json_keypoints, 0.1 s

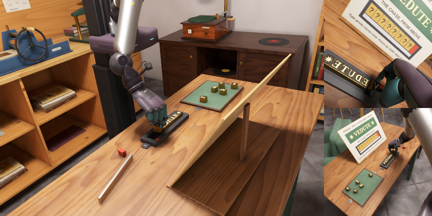R 521 -351 51, 0 0 -100, 100 1 0, 10, tips 15 30 124, 15 65 125, 7 45 63, -10 42 56, -22 41 51. Base. Camera 1025 -912 528, -57 67 -48, 79 61 -9
{"arm": {"points": [521.9, -350.7, 171.5, 506.3, -350.8, 51.6, 536.5, -350.5, 51.4], "thumb": [15.0, 29.8, 124.1], "index": [15.3, 64.6, 125.1], "middle": [6.7, 45.2, 62.7], "ring": [-9.8, 42.3, 56.1], "little": [-21.9, 41.4, 51.3]}, "base": [0.0, 0.0, 0.000]}

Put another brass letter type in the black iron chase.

{"arm": {"points": [523.6, -349.5, 155.6, 513.3, -349.6, 35.6, 533.3, -349.4, 35.5], "thumb": [16.4, 45.7, 119.2], "index": [17.6, 49.2, 120.4], "middle": [6.7, 44.8, 63.0], "ring": [-9.9, 42.5, 55.8], "little": [-21.2, 40.6, 52.2]}}
